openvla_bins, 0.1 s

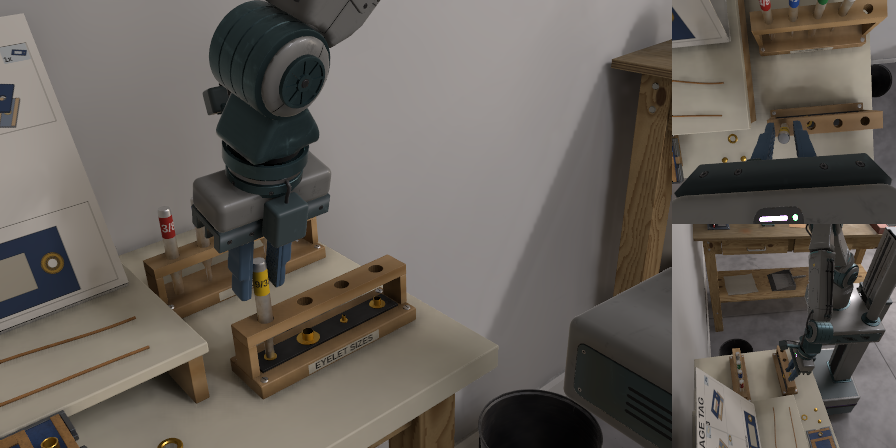R -72 51 668, -11 77 63, 79 -32 52, 26. Camera 448, -6 -89 -45

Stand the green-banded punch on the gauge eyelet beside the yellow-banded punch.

127 126 129 128 128 128 60
